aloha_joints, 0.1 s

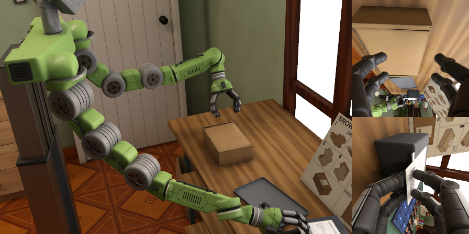R joints 31 34 11 39 57 -27 -53, 768 -523 856, 91 -19 -37, 38 1 93, 1, tips 18 -6 146, 18 11 147, -18 8 147, -18 -8 147. L joints 13 39 38 24 74 -124 -135, 677 208 928, 10 -49 -87, 99 17 3, 75, tips 18 46 147, 18 -45 147, -18 -45 147, -18 45 146. Torso joints 672. Base. Camera 341 -1528 1842, 5 88 -46, 99 -10 -8
[0.231, 0.673, 0.671, 0.421, 1.291, -2.172, -2.353, 0.59, 0.018, 0.046, 0.147, 0.018, -0.045, 0.147, -0.018, -0.045, 0.147, -0.018, 0.045, 0.146, 0.545, 0.586, 0.186, 0.680, 0.989, -0.476, -0.919, 0.01, 0.018, -0.006, 0.146, 0.018, 0.011, 0.147, -0.018, 0.008, 0.147, -0.018, -0.008, 0.147, 0.672, 0.000, 0.000, 0.000]

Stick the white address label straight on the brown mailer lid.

[0.231, 0.674, 0.670, 0.421, 1.291, -2.172, -2.354, 0.60, 0.018, 0.046, 0.147, 0.018, -0.046, 0.147, -0.018, -0.046, 0.147, -0.018, 0.046, 0.146, 0.544, 0.588, 0.184, 0.678, 0.990, -0.475, -0.921, 0.00, 0.018, 0.000, 0.143, 0.018, -0.004, 0.141, -0.018, -0.004, 0.141, -0.018, 0.003, 0.141, 0.672, 0.000, 0.000, 0.000]
